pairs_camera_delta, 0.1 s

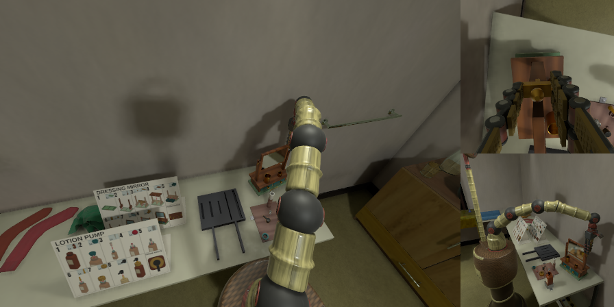R 374 -50 1095, 0 73 69, 45 61 -65, 34. Base. Head -33 43. Camera 1016, 0 -73 -69

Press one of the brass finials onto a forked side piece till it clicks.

position x=-1 y=+1 z=+0 rotation rx=-0.1 ry=+0.0 rz=+0.0 grip=-34 | base forward=+0 left=+0 turn_left=+0.0
